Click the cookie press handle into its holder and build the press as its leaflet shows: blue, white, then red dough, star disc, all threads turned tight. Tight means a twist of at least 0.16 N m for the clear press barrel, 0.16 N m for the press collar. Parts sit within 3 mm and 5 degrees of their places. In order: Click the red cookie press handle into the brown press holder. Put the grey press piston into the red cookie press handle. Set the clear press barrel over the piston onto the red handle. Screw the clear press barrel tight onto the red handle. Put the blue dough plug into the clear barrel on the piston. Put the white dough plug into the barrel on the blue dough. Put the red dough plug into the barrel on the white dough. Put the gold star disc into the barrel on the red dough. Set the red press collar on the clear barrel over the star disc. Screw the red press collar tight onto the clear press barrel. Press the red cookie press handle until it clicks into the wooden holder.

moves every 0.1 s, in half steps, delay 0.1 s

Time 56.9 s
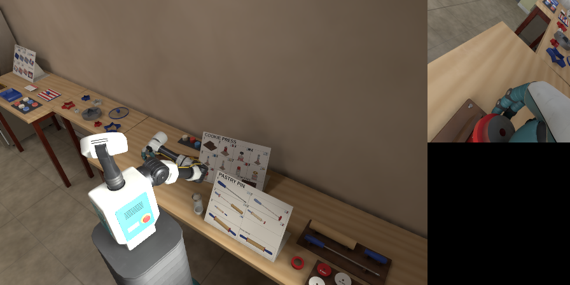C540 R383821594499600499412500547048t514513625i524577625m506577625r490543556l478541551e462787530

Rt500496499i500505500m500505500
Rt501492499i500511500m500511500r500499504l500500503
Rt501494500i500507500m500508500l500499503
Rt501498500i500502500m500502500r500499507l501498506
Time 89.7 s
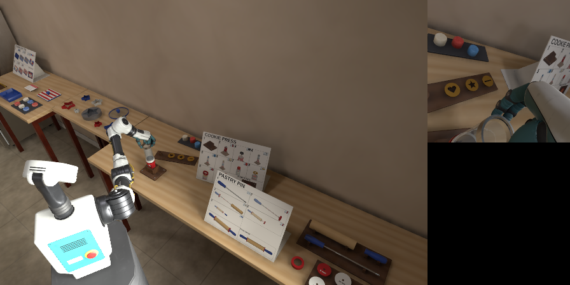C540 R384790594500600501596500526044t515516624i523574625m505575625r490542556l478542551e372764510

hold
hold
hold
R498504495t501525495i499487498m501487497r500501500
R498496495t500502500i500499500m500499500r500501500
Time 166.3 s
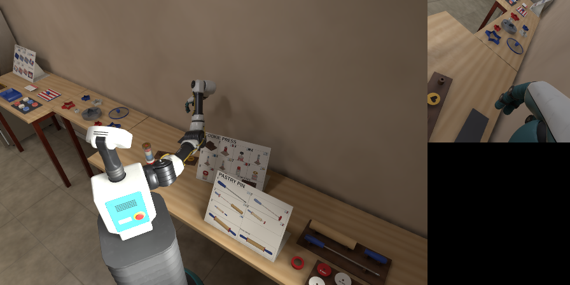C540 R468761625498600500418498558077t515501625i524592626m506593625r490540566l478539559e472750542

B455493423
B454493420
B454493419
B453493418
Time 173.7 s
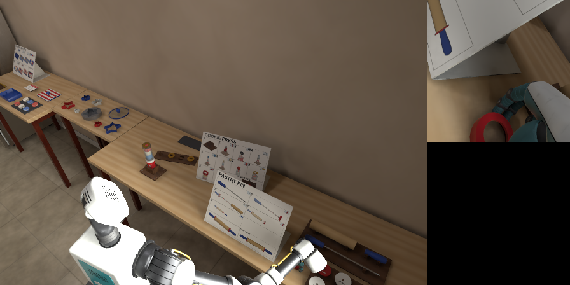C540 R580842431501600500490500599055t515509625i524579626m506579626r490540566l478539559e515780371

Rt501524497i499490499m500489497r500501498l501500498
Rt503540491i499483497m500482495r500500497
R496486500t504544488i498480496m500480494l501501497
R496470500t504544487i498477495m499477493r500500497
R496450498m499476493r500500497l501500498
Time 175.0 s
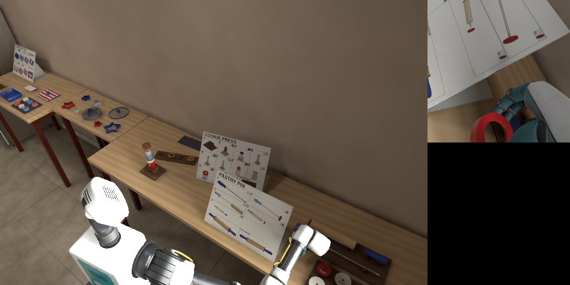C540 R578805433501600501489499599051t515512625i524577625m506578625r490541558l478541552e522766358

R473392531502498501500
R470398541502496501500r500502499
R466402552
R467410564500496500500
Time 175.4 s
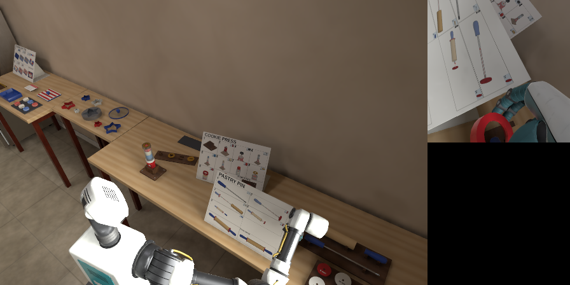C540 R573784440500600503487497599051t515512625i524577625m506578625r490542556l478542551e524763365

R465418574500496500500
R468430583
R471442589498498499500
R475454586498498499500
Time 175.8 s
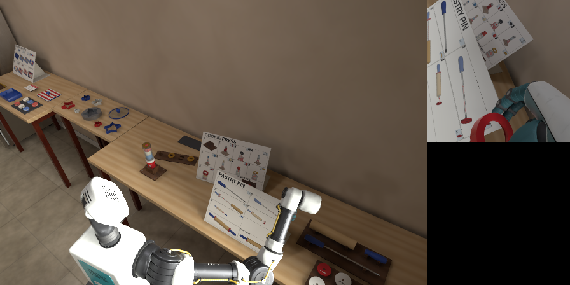C540 R567768455500600503485497599051t515512625i524577625m506578625r490543556l478542551e522763391

R477464578498498499500
R483474563499498497500
R488482548499498497500
R493490530
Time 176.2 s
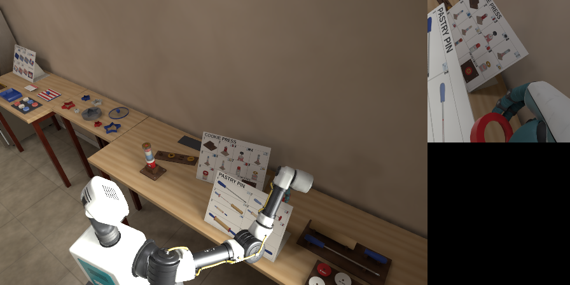C540 R563762471500600502484498599051t515512625i524577625m506578625r490543556l478542551e517758409

R495494513
R496496503
hold
hold
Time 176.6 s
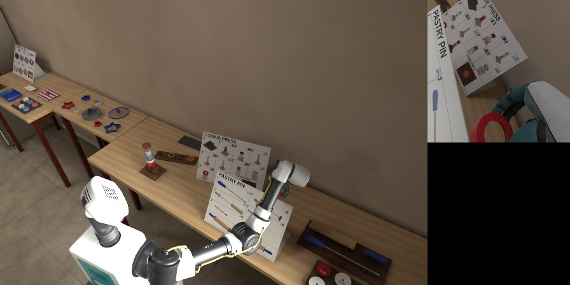C540 R563762474501600502483499599051t515512625i524577625m506578625r490543556l478542551e516757411

B500501502
B502504509
R494496499498500499500 B504508520
B506512531
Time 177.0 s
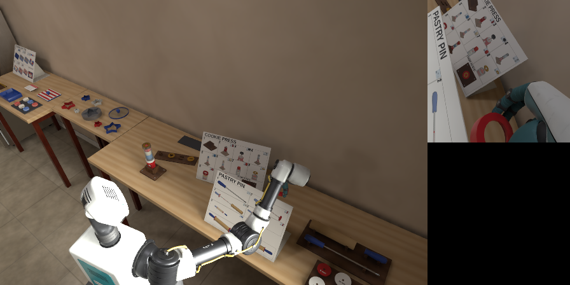C540 R561762477501600502482498598051t515512625i524577625m506578625r490543556l478542551e514757416

B508517540
B510521549
B511524557
B511527565
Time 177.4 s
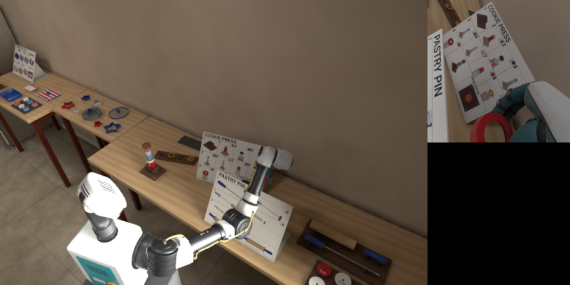C540 R542762504501600501469499595051t515512625i524577625m506578625r490543556l478542551e502757439

B512529571
B513531575
B514533578
B514534580
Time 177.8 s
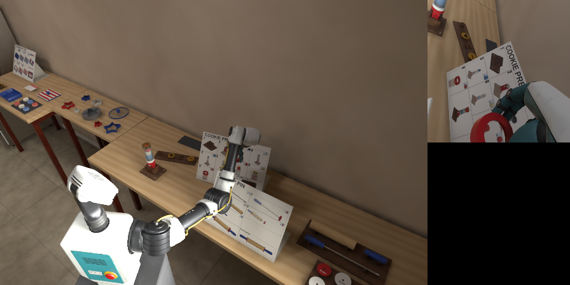C540 R505762540500600501449499586051t515512625i524577625m506578625r490543556l478542551e479757469

B514534581
B514533580
Rt502544486 B513532577
R500496496 B512530572
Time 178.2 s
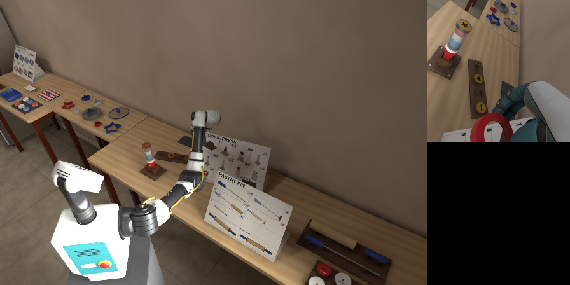C540 R455762571500600501430500571051t515512625i524577625m506578625r490543556l478542551e448757495

B512528566
B511525559
B509522552
B508518544
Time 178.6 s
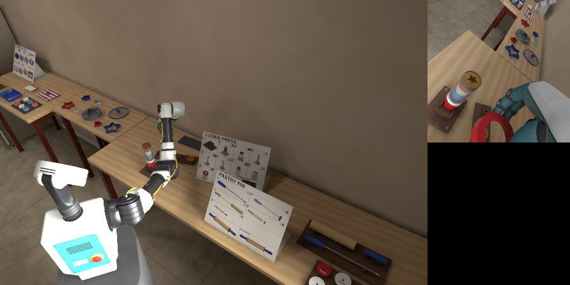C540 R410762587500600501418500557051t514512624i524577625m506578625r490543556l478542551e420757510

B507514534
B505509524
B502505513
Rt505544487m500477492
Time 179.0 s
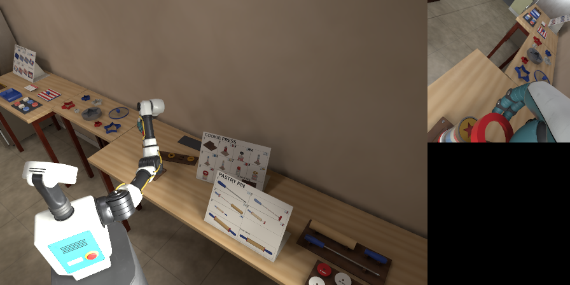C540 R388762591500600501413500549051t514512624i524577625m506578625r490543556l478542551e407757515

hold
hold
hold
hold
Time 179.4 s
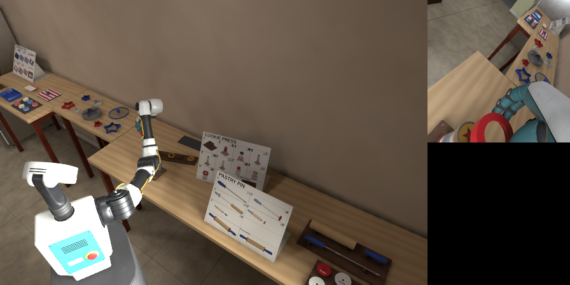C540 R388762591500600501413499549051t514512624i524577625m506578625r490543556l478542551e407757515

hold
hold
hold
hold
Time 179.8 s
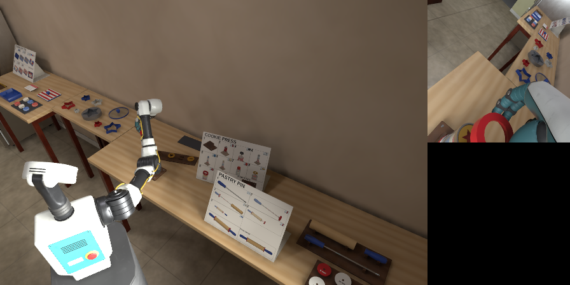C540 R387762591500600501413499549051t514512624i524577625m506578625r490543556l478542551e407757515

hold
R495502497500494500500
R490510502500488500500
R486518504500484500500
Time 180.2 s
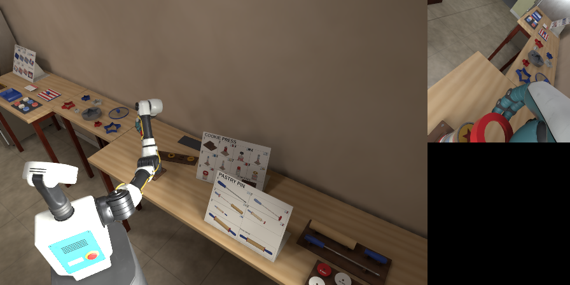C540 R387763591500600501411499546051t514512624i524577625m506578625r490543556l478542551e406756515

R486524504500480500500
R486538506498476499500
R485550508498474499500
R486556504500480500500
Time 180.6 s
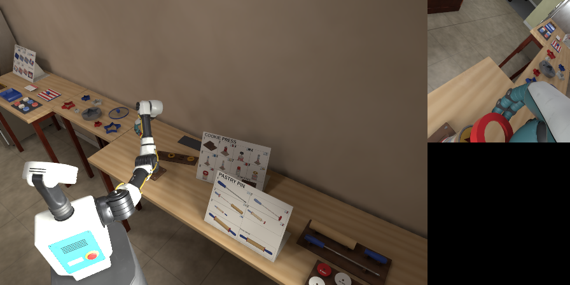C540 R385770593500600500405500532051t514512624i524577625m506578625r490543556l478542551e402754516

R490554502500488500500
R495546497500494500500
R497534496
R500516496
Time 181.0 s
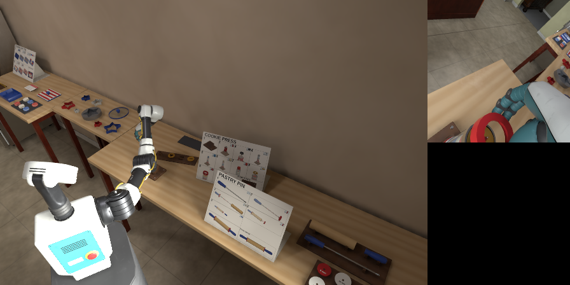C540 R383781594500600499403500524051t514512624i524577625m506578625r490543556l478542551e402756516

Rt506544487
hold
hold
R498498495508500502500
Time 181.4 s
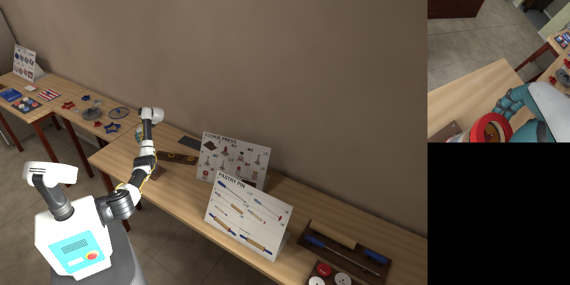C540 R383782594500600500403500525051t517511624i524577625m506577625r490543556l478542551e402757516

R500500491515500506500
R502502488517500507500
R502502488517500507500t502545486
R500504491513498505500
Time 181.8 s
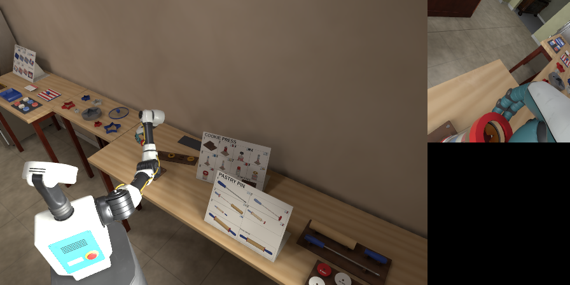C540 R383783593497600509403494524051t517511625i524577625m506577625r490543556l478542551e408766511

R499506493507498504500
R497506496
R496504498
hold
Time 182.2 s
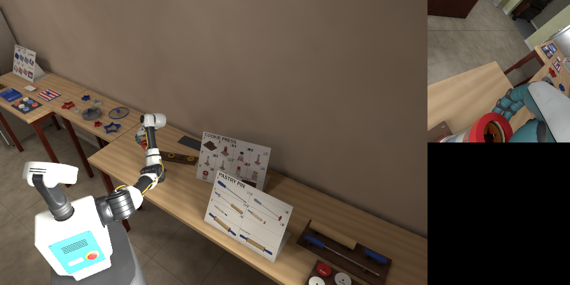C540 R383785593494599514403491523051t516511624i524577625m506577625r490543556l478542551e410768510

R498498499
R497496501
R496496503t502544487
R496498503495502497500
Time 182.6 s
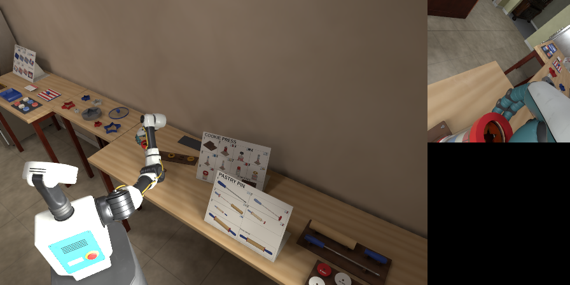C540 R383785594494599513403491523051t516511624i524577625m506577625r490543556l478542551e409767511

R497500501490502493500
R496502500487500491500
R496502498487500491500
R498504495
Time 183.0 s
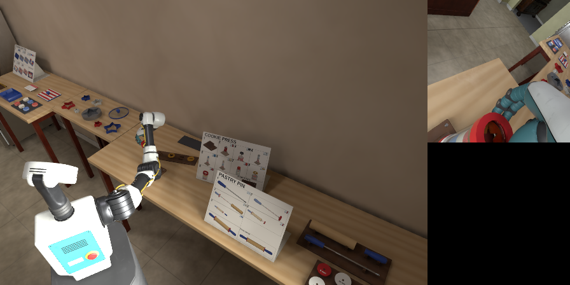C540 R382786594499600506403497524051t516511624i524577625m506577625r490543556l478542551e403762514

R499504493496500498500
R501504494
hold
hold
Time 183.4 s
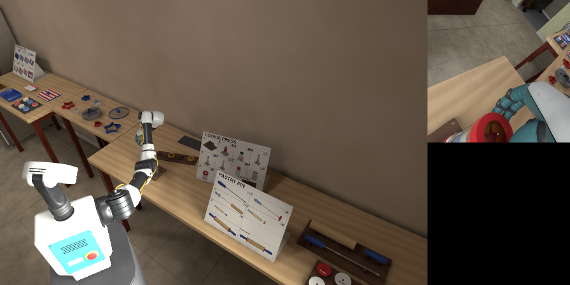C540 R383787594500600503403499524051t516511624i524577625m506577625r490543556l478542551e403761514

hold
R497506496498516499500
R499512497496532500500
R502514496495552502500
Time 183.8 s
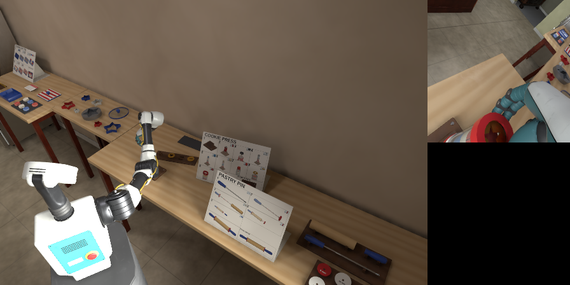C540 R383787594501600502406500534051t515511624i524577625m506577625r490543556l478542551e404764513

R502512496497566501500
R501514498498586499500
R501514498498602499500
R499514497499610502500
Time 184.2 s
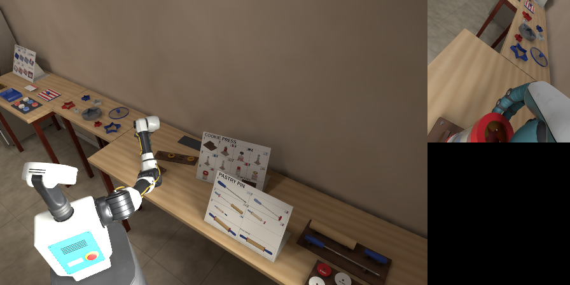C540 R383788594501600501439500579051t514511624i524577625m506577625r490543556l478542551e404776506

R499514497499612502500
R499514497497612501500
R499514497498610499500
R500514496498610499500
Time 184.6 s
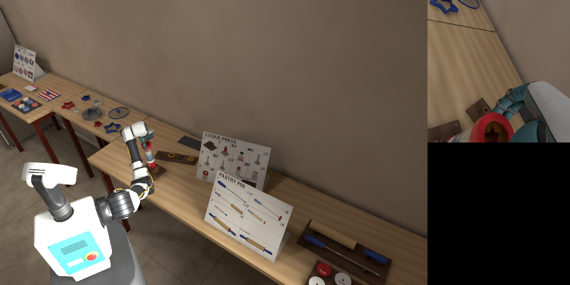C540 R384788594499600501512499599051t514511624i524577625m507577625r490543556l478542551e391782503

R498514495498612499500
R498514495498612499500
R497514496498608499500
R497512496498596499500
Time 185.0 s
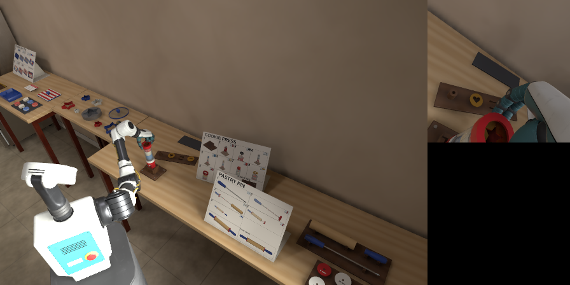C540 R384788594499600501578500563051t514511624i524577625m507577625r490543556l478542551e377774506

R498512495498576499500
R498512495498546499500
R498512495498518499500
R498512495498504499500
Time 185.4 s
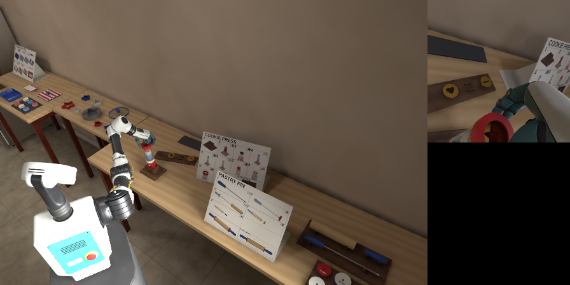C540 R384788594500600501595499531051t514511624i524577625m507577625r490543556l478542551e372764510

hold
hold
R497504496t502524496i499489498m500488497
R497496496t499500500i500499500m500499500
R499496497t500498500i500502500m500502500
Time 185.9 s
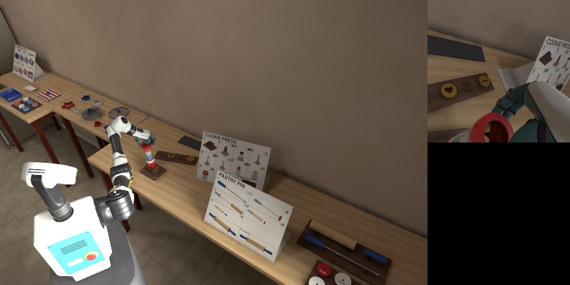C540 R384788594500600501595499531052t515511624i524577625m507578625r490543556l478542551e372764510

R499496497500496500500t500496500i500504500m500504500
R497496496500474500500t500492499i500511500m500510500r500499502l500499501
R497496496500448500500t501492500i500512500m500512500r500496503l501497503
R500496496500424500500t501497500i500507500m500507500r500499505l500499504
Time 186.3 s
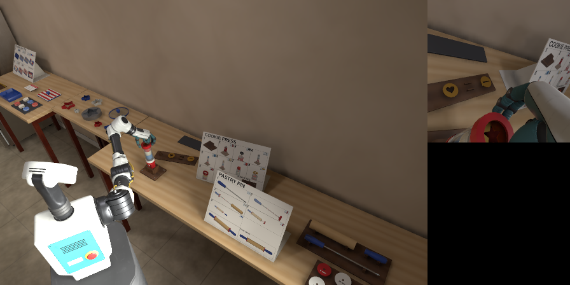C540 R383788594500600500591500542065t514504624i524585626m507585625r490543557l478541551e374769508

R500496496500408500500t500501500m500502500r500499504l500499503
R499496497500400500500t500503500i500499500r499501505l500500506
R498496499500400500500t500502500r500499505
R496494498502400501500t500502500r500499504
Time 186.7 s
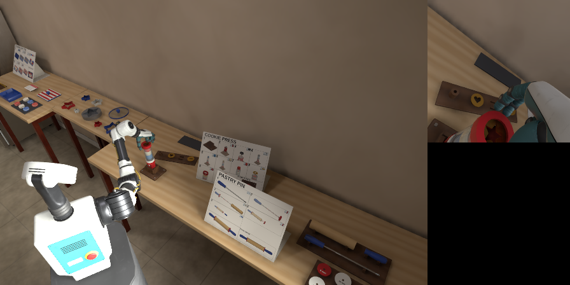C540 R384788594500600500547500588071t515503624i524589625m507589625r490541562l478539557e384780503

R496494498502398501500r500500502
R497496496500398500500r500500501
R499496497500400500500
R497496496499398502500
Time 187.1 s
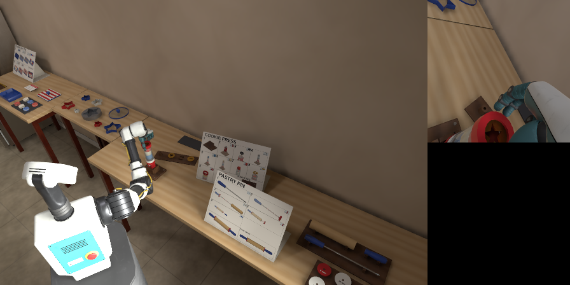C540 R383788594501600500478500598069t515505624i524589625m507589625r490540565l478540559e399781504

R497496496499398502500
R499496497499400502500
R499494497499402502500
R499494497499414502500
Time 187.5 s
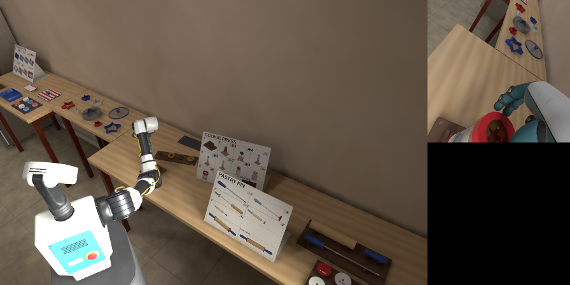C540 R383788594501600501419501559069t515505624i524589625m507589625r490540566l478540559e405769510

R497494496499430502500
R497496494500458500500
hold
hold
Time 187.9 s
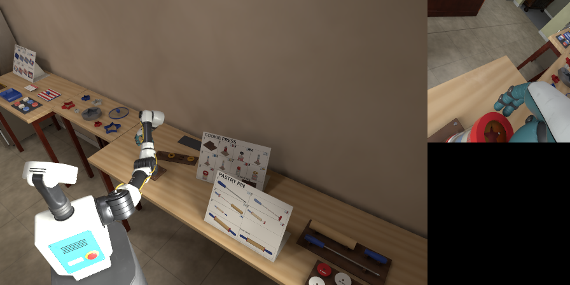C540 R383788594500600500402500521069t515505624i524589625m507589625r490540566l478540559e401759515

Rt500506500i500495500m500495500
hold
R499496497t500506500i500495500m500495500
Rt500505500i500495500m500495500
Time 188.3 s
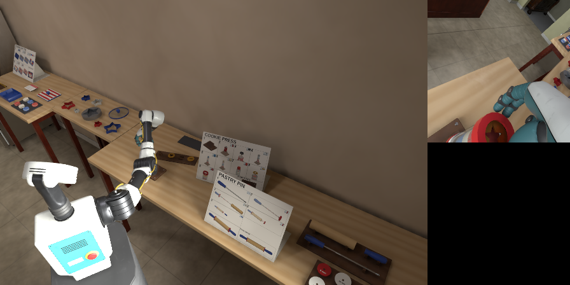C540 R383788594501600500402500522060t515510624i524585625m507585625r490540566l478540559e402759515

Rt500505500i500495500m500495500
Ri500495500m500495500
Rt500507500i499497500m500497500
Rt501524497i499490499m499490498r500500498l501500498
Rt503539490i498482497m499483495r500500497
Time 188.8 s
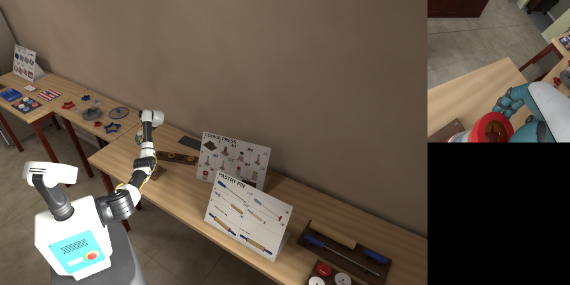C540 R383788594501600500402500522054t515512624i524581626m507581625r490540566l478540559e401759515

Rt504543487i498479496m499480494l501500497
R500498496500502500500t504543486i498477495m500478493r500500497
R499504497500516500500i498476495m500477493r500500497l501500498
R499512497500532500500l500500498
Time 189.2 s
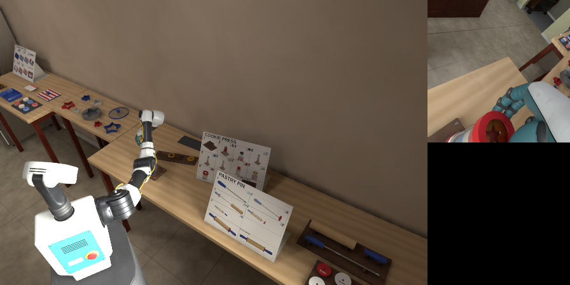C540 R383788594501600500403500523050t515515624i524580625m506581625r490540562l479540556e402760514

R498512495500550500500r500500497l500500498
R498512495500566500500
R499512497500586500500r500501497l500501498
R498512499499602502500
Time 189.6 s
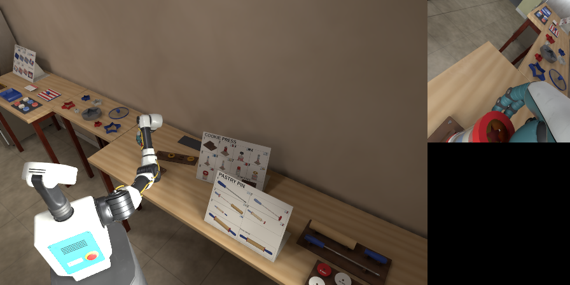C540 R383788594501600501419500558050t514515624i525580625m506580625r490540559l479540554e406773508

R498512499499610502500
R498512499500612500500r499501499l500501498
R499512497500614500500
R499512497498614499500
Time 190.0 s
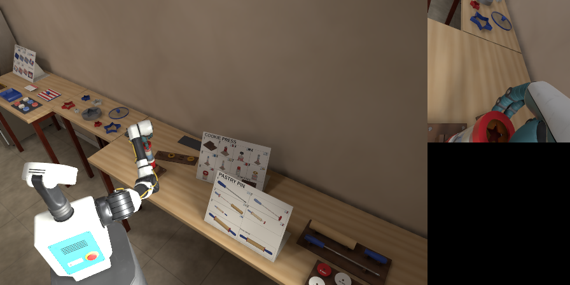C540 R383788594500600501481499598050t514515624i525580625m506580625r490541557l478541552e396782503

R499512497498612499500t506543486r500501499
R498512499498612499500
R499512497499612497500
R499512497499610497500
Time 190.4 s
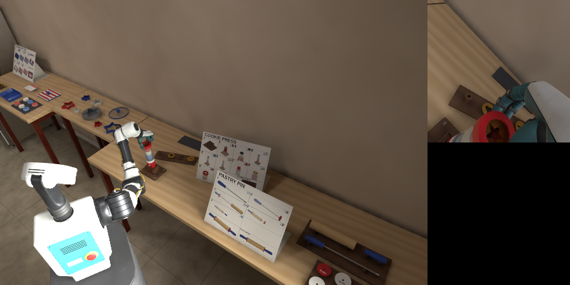C540 R383788594499600501556500583050t515514624i525580625m506580625r490542556l478541551e379777505

R497512496499598497500
R498512495499580497500
R500512496499546497500
R500510496498518499500
